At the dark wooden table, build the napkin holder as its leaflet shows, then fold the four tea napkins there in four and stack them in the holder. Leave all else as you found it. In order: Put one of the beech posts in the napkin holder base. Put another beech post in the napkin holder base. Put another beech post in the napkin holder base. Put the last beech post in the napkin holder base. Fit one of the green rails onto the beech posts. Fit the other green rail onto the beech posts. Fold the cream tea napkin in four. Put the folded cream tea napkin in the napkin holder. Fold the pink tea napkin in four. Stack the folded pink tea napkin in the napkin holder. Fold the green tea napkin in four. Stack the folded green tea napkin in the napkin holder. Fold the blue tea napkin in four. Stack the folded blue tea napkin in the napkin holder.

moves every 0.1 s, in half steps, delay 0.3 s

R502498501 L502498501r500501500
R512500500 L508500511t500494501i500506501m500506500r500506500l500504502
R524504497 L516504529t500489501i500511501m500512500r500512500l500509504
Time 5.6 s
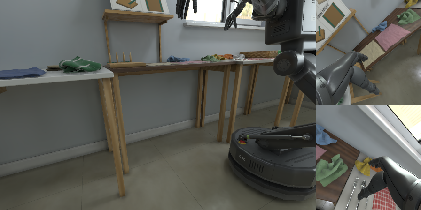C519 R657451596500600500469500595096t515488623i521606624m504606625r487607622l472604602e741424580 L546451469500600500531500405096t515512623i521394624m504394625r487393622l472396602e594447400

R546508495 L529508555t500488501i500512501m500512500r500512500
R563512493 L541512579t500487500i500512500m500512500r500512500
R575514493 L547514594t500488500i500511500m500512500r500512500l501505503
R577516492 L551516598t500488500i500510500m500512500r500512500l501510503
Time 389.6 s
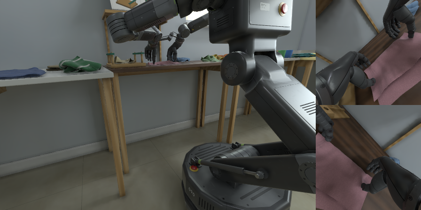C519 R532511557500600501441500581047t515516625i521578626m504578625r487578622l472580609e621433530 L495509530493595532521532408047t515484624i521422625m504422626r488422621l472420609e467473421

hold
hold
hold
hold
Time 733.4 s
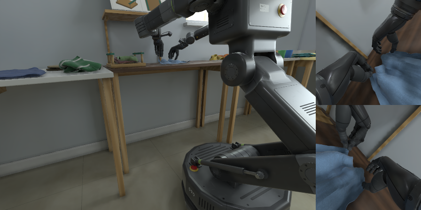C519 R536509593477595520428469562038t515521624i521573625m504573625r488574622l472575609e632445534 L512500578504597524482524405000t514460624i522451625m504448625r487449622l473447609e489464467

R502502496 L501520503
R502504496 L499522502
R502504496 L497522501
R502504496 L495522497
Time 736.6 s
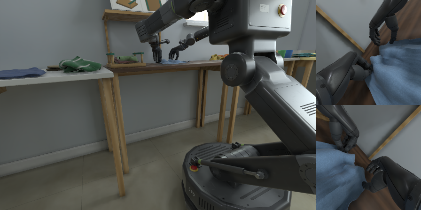C519 R537511593477595520428469562037t515521624i521573625m504573625r488574622l472575609e632446535 L508513578504597524482524405000t513453623i522450626m504448625r487453622l472451609e490470466

hold
Rt500495500
hold
hold
hold
hold
Rt500496501
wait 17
Rt499496501
hold
hold
hold
Rt500496500
hold
L501500498
R501504498 L499502497
R503504499 L495502497
R504504500 L487500495
R506506501 L481498494
R506504501 L480498491
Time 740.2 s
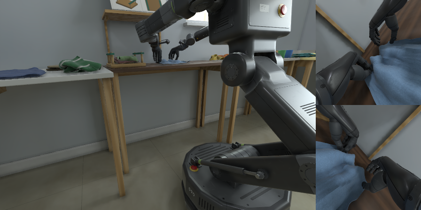C519 R537511593477595520428469562038t515520624i521573625m504573625r488574622l472575609e632446535 L508513578504597524482524405000t513453623i522450626m504448625r487453622l472451609e490470466

R508504502 L481498492
R508504502t498496500 L481498492
R508504502 L481498494
R508504502t497496500e498500499 L481498492
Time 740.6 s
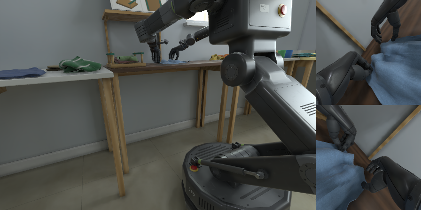C519 R537511593476595520428469562038t516520624i521573625m504573625r488574622l472575609e632446535 L504513577504597524482524405000t513453623i522450626m504448625r487453622l472451609e489470465

R508504502e498498499 L481498492
R508504502e498500499 L481498492
R506504501t498497501e498504499 L481498494
R508504502e500504500 L481498494
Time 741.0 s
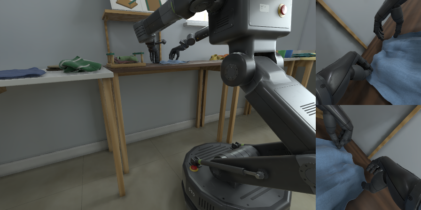C519 R538511594476595520428469562038t516520624i521573625m504573625r488574622l472575609e632446535 L501513576504597524482524405000t513453623i522450626m504448625r487453622l472451609e487470464

Rt498497501e501504498 L485498494
hold
hold
hold
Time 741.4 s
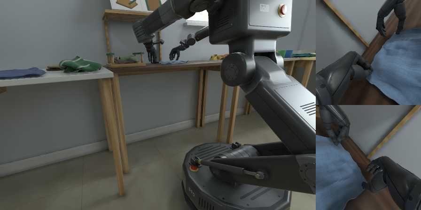C519 R539511595476595520428469562038t515520625i521573625m504573625r488574622l472575609e632445535 L497513575504597524482524405000t513453623i522450626m504448625r487453622l472451609e486470463

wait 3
Rt498496500 L503500499
hold
hold
R505506498 L497500496
R507504499 L493500496
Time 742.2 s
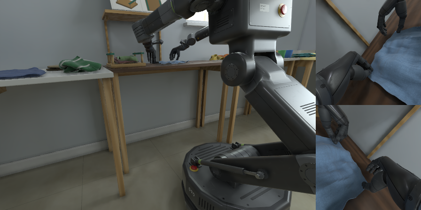C519 R539511595477595520428469562038t515521625i521573625m504573625r488574622l472575609e633445535 L496514575504597524482524405000t513453623i522450626m504448625r487453622l472451609e486470463

R509504500 L489500496
R508504502t499496500 L489500496
L491500495
hold
R504504497
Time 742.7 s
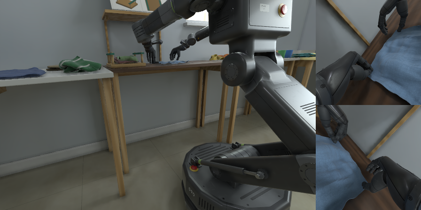C519 R540511595476595520428469562037t515521624i521573625m504573625r488574622l472575609e633445535 L494514575505597524482524405000t513453623i522450626m504448625r487453622l472451609e486470463

hold
hold
hold
R504492497 L501488498
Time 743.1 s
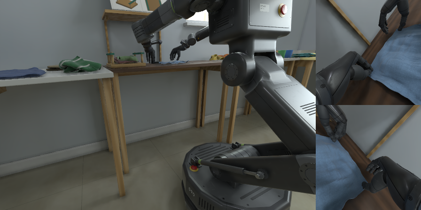C519 R540511595477595520428469562037t515521624i521573625m504573625r488574622l472575609e633445535 L493514574504597524482524405000t513453623i522449626m504448625r487453622l472451609e486470462

R504480497 L501476498
R503466499 L500462500500498500500
R501460498t500501500 L503458499
R502470496t501503500 L504470497
hold
